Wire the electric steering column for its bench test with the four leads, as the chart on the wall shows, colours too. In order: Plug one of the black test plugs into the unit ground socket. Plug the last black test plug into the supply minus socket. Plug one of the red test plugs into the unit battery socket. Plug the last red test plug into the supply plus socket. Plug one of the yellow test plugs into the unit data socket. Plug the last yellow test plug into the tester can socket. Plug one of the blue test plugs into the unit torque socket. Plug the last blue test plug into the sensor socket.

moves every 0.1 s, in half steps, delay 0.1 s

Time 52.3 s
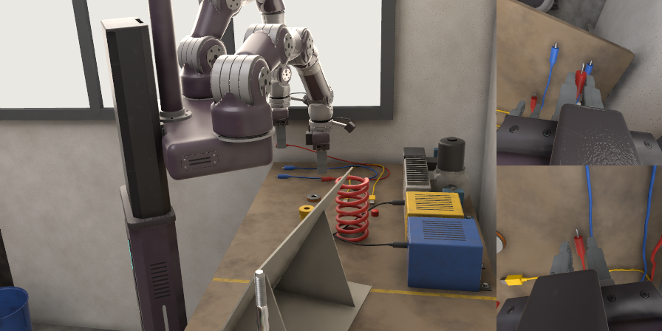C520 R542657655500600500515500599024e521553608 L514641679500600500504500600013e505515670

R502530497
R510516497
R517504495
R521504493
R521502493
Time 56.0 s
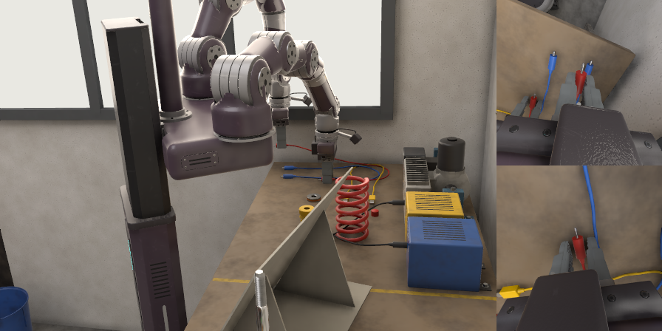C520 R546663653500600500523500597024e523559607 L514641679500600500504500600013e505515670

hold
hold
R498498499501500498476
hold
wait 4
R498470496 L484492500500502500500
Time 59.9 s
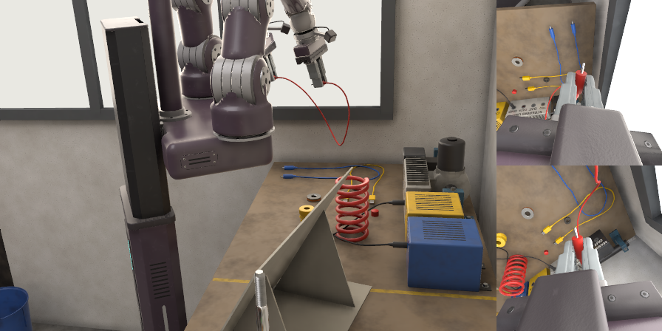C520 R542588652525597506560480578013e507504589 L509588683524597507542483589013e470481639

hold
R502500478502510501500 L507502488500512500500
R502504456500524503500 L517504478500526503500
R505508430499538504500 L532506467500542503500e518502512
R508510409499550504500 L542508460499554504500e526504516
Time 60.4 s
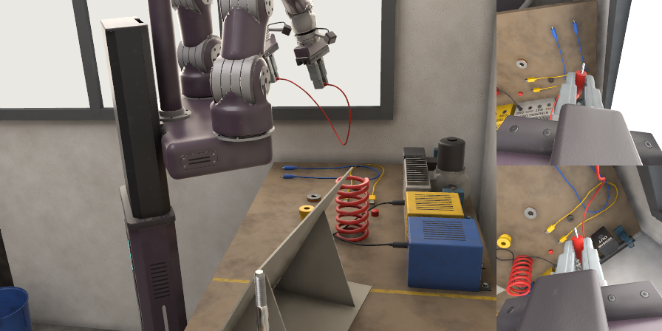C520 R543589648525597505566480572013e507503586 L511589681524597505551483585013e471481640

R508512397499558507500 L547510453499562504500e532508515
R508512391499562507500 L549512452499566504500e536510513
R507510393499560507500 L547512453499566504500e537510512
R508512391499562507500 L550512453502568504500e542512508
R508512391501562506500 L550510453502568504500e543512504
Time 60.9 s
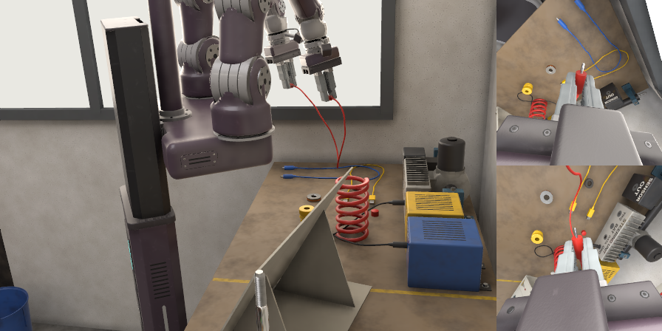C520 R545592621519598494594484529013e508496574 L524592670517598493589488544013e480483643

R507512393501562506500 L547510453502566504500e543514501
R507512393503562505500 L546510455503566502500e545516498
R507512395503560505500 L548510456504566501500e545514495
R507512395502562504500 L548512456504566501500
R508512394503562502500e507484459 L548512456504566501500e523510493
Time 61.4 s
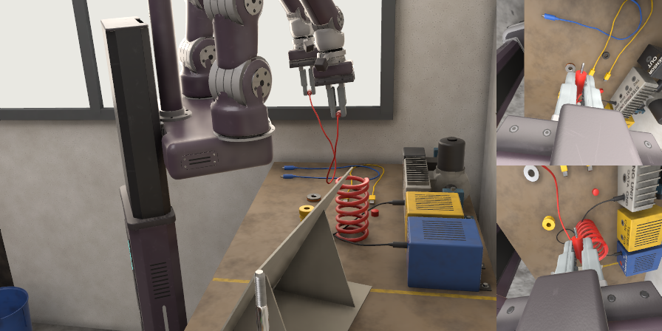C520 R547596593508599490595489471013e509492560 L537596658507599489598492482013e492487643

R508512397504560501500e507484459 L548512456504566501500e544522484
R507512398504562501500e508488461 L549512457504566501500e548522485
R508512397504562501500 L549512457506566499500e547520483
R510512395504562501500 L551512459504568498500
R510510395503562500500 L550512460505568497500
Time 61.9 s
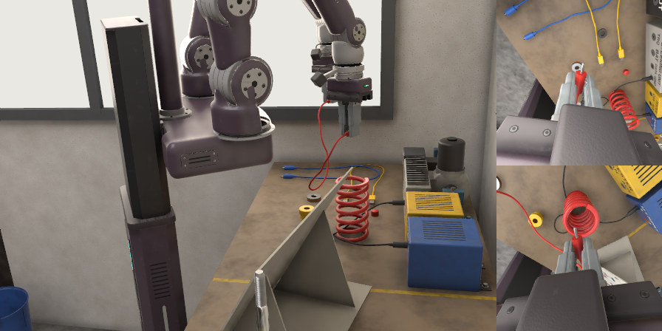C520 R549600565500600493563495423013e510488548 L551599646499600493569496427013e504493638

R508510397501562498500 L550512460505566497500
R508512397502562497500 L551512459504566495500
R509514399502560497500 L550514460504566495500
R512522415502552497500 L547524463504556495500
R514534437500542497500 L543536468502546494500
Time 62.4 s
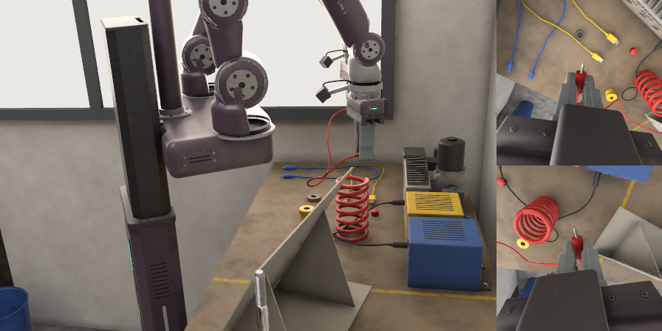C520 R552604537499600500510500401013e513489537 L565603635498600499512499401013e515499632

R518552468498528499500 L539552477501530496500
R519566492498516499500 L534566483500518497500
R522576505498510496500 L531576487500510497500
R522576510498508496500 L528578487500508497500
R520576511500508497500 L526578487500508497500
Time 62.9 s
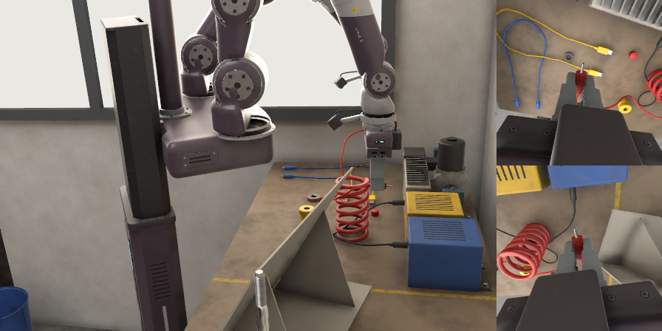C520 R557619529499600500485500401013e527499533 L576619628500600500485500401013e526513628

R520576511500508497500 L526576487500508497500
R518576512500506497500 L527576486500506497500
R518570512501506498500e553562504 L527572488500506497500
R515554510e542550502 L520556491
R511538506500502497500e529536502 L512538494498504499500
